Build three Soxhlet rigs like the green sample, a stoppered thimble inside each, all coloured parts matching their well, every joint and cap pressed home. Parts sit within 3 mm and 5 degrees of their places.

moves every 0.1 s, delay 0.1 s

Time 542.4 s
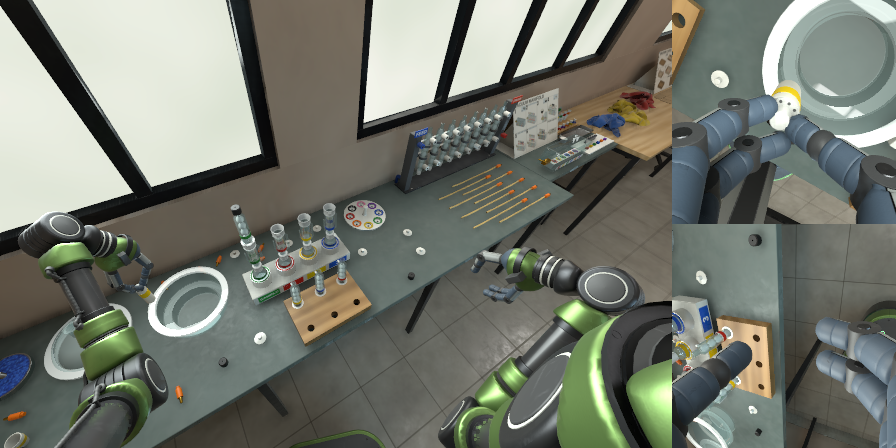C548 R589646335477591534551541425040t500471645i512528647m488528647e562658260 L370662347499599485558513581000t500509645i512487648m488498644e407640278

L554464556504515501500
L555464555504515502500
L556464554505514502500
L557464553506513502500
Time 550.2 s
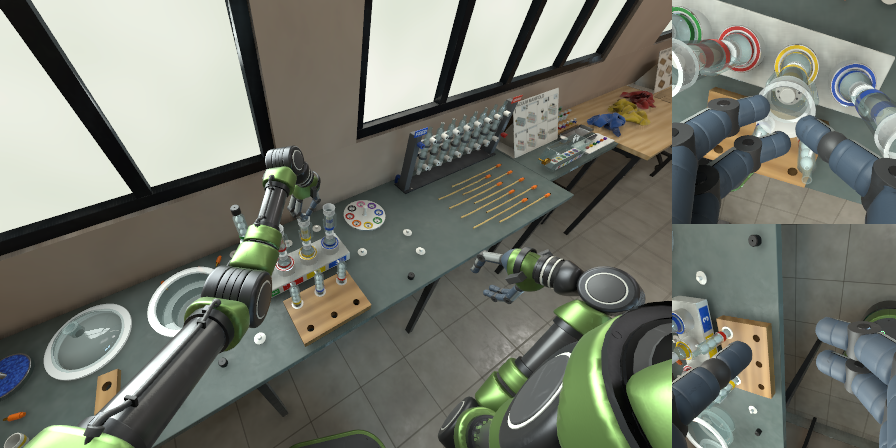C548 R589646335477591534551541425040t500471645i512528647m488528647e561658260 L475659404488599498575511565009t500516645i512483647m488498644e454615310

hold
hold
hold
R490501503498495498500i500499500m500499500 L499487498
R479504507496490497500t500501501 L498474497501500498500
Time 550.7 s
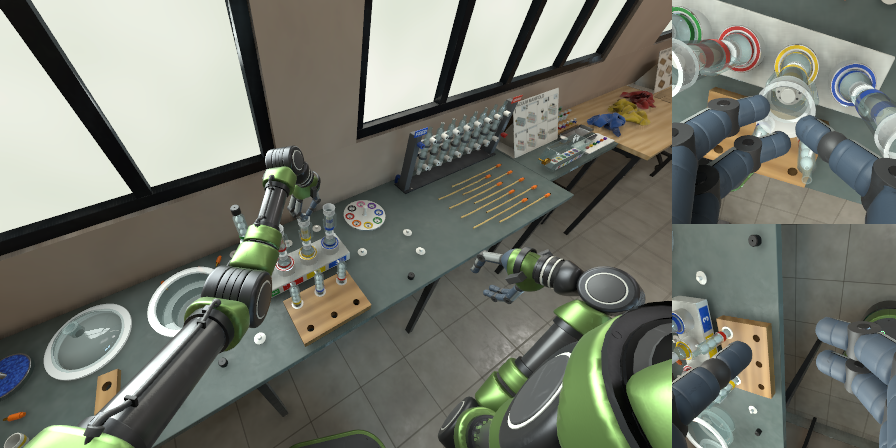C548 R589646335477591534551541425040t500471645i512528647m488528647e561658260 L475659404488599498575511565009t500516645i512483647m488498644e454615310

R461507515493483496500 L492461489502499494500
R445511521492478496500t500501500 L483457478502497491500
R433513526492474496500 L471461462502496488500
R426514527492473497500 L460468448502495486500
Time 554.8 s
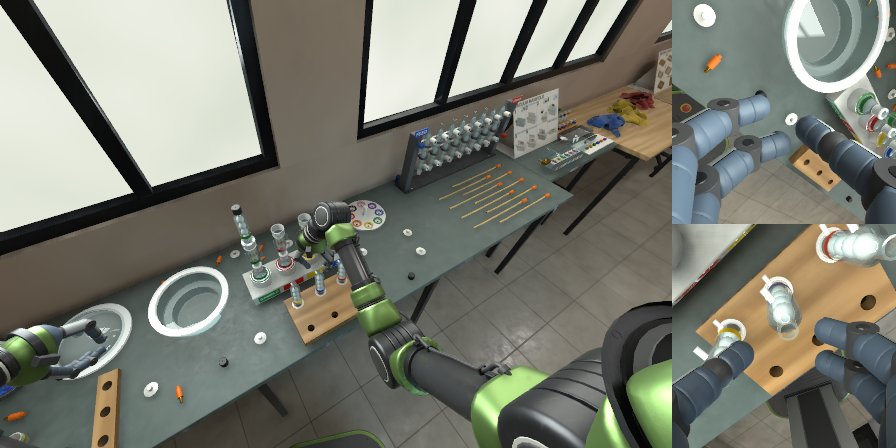C548 R485683372508600500599492492038t500472645i512528647m488527647e531647294 L377645298510591539523459588009t500516645i512483647m488498644e428658237

R504528500
R503531500
R502533499500500500500
R501533499
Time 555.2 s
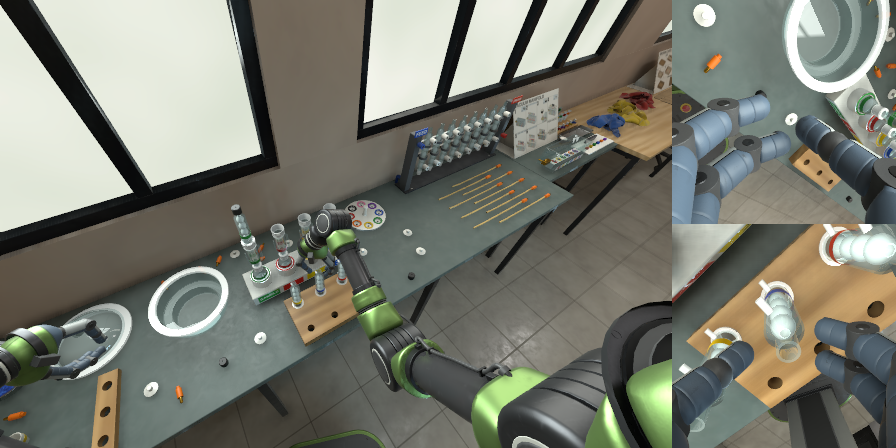C548 R485691372508600499599492492038t500472645i512528647m488527647e532647293 L377645298510591539523459588009t500516645i512483647m488498644e427658237

R501531499
R501528499
R501519499
hold
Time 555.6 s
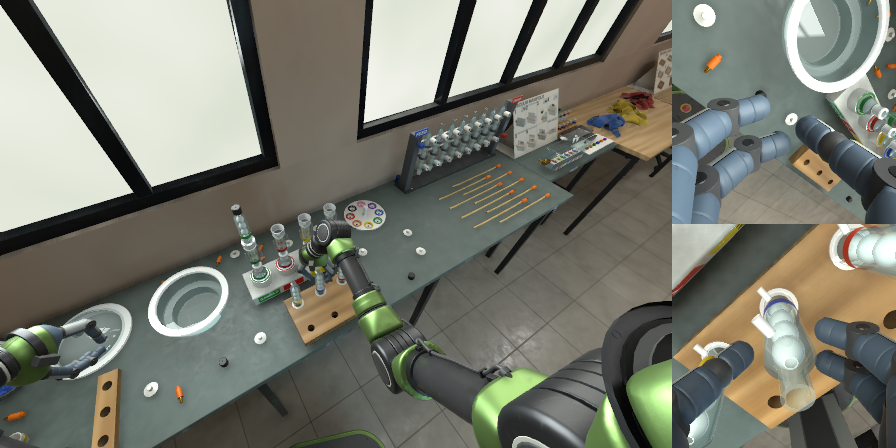C548 R485701372509600499599491492038t500472645i512528647m488527647e532648292 L377645298510591539523459588009t500516645i512483647m488498644e428658237

R501503499
hold
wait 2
Rt500505500i500494500m500495500
hold
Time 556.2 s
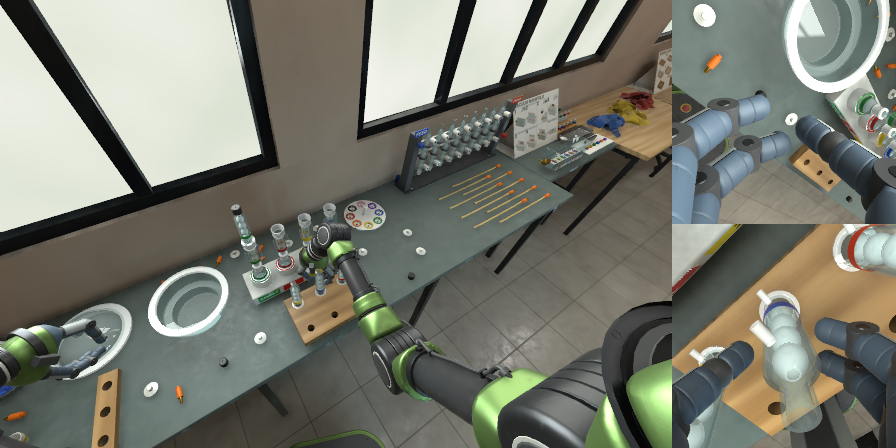C548 R485703372509600499599491492038t500472645i512528647m488527647e533648292 L377645298510591539523459588009t500516645i512483647m488498644e428658237

Rt500505500i500494500m500495500
Rt500505500i500494500m500495500
Rt500505500i500494500m500495500
Rt500500501i500499500m500494500
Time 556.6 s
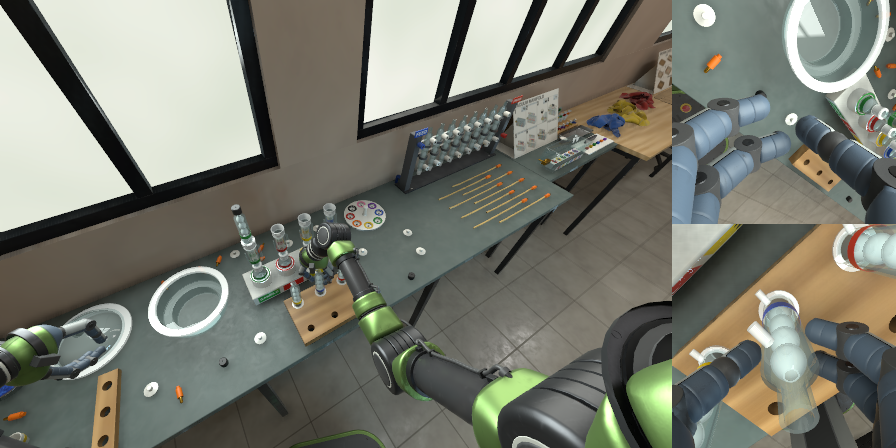C548 R485703372509600499599491492027t500477645i512521647m488522647e533648292 L377645298510591539523459588009t500516645i512483647m488498644e427658237

Rt500507498i500494498m500494498
Rt500521491i500483493m500485494
Rt500533482i500474488m500476489
Rt500534480i500472487m500473487
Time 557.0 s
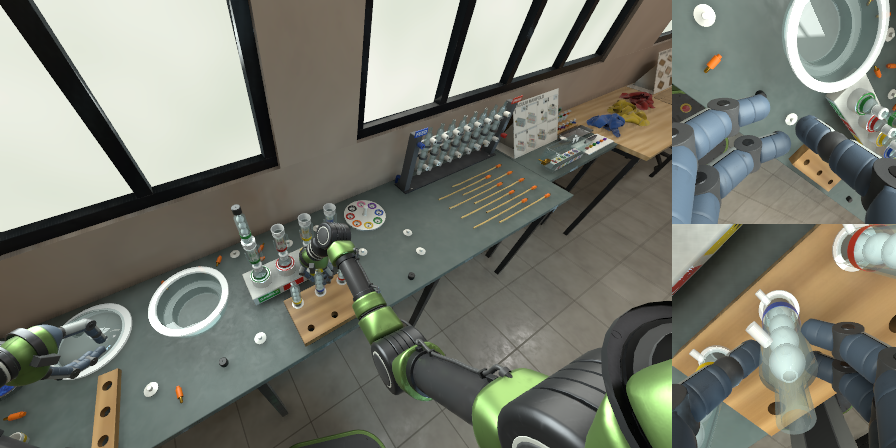C548 R485703372509600499599491492023t500480645i512519647m488519647e533648292 L377645298510591539523459588009t500516645i512483647m488498644e427658237

R501494499i500471487
R501484499t500532482m500472487
R501472500
R501462501499499501500
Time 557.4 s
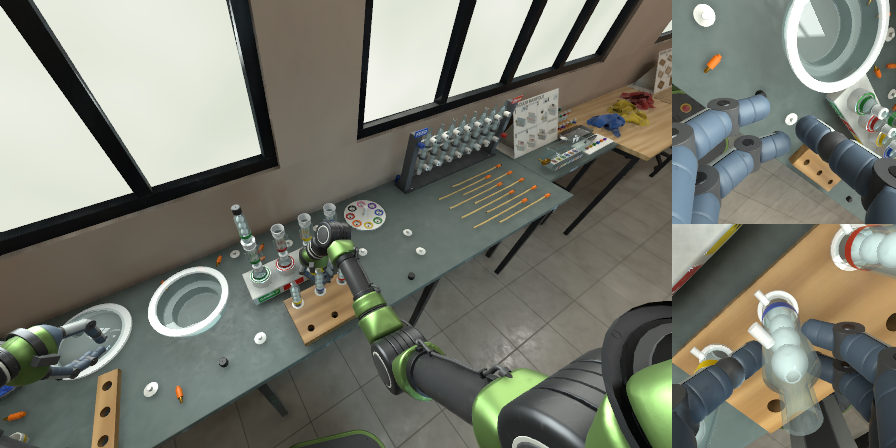C548 R485701372509600499599491492021t500481644i512519646m488519646e533648292 L377645298510591539523459588009t500516645i512483647m488498644e427658237

R502451506497498501500
R503440515495496501500
R504431525494495500500
R506427532494494499500
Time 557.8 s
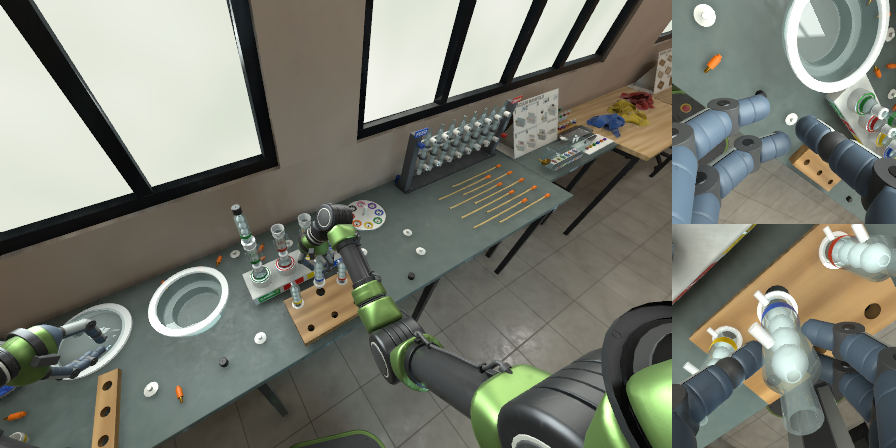C548 R486685375508600497600492495021t500481644i512519647m488519646e532646296 L377645298510591539523459588009t500516645i512483647m488498644e427658237

R506426537494495499500
R508425539495496499500
R508425540496497500500
R509425540497498500500
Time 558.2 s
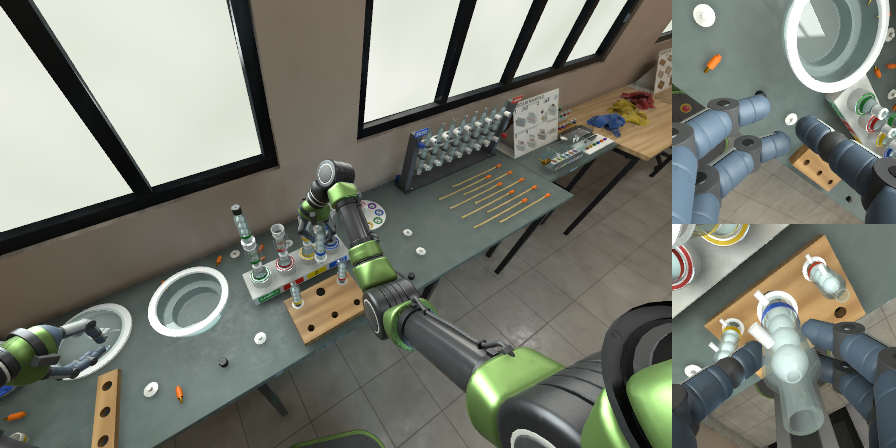C548 R488662386509599491600491501021t500481644i512519647m488519646e528633311 L377645298510591539523459588009t500516645i512483647m488498644e428658236

R509426542498500501500
R510426543499502502500
R511432545502504503500
R511441546506505502500
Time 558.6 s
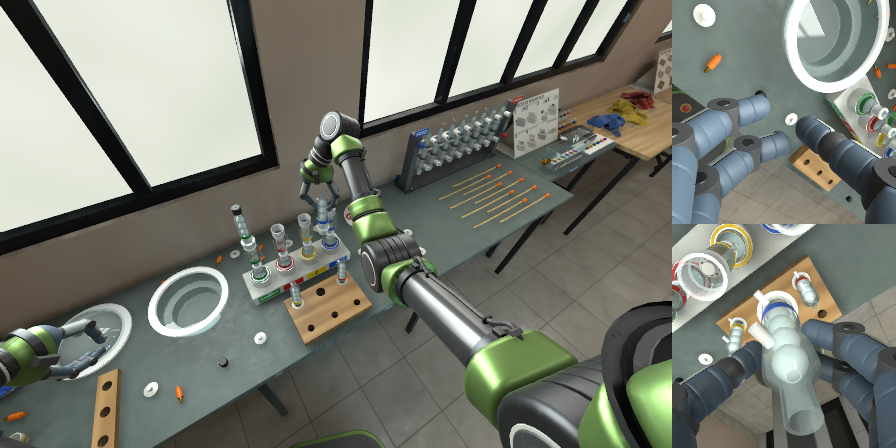C548 R490639400508599488600492501021t500481644i512519647m488519646e527615326 L377645298510591539523459588009t500516645i512483647m488498644e428658236

R511459544509505501500
R510479539510505499500
R508499529508504498500 L501499499
R505512518
